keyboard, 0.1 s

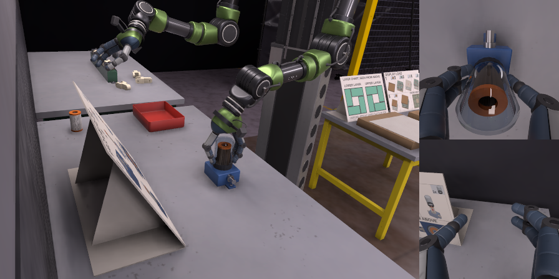R -312 249 1012, -60 59 -54, -66 0 75, 69, tips 0 -44 146, 12 43 147, -12 43 147. L 73 456 831, 0 100 0, -91 1 -41, 48, tips 0 33 144, 12 -31 146, -12 -32 147. Base. Camera 523, 3 43 90, 100 -7 0

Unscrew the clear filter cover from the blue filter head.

L> d1 x15 thumb 0 7 3 index 0 -5 1 middle 0 -5 1
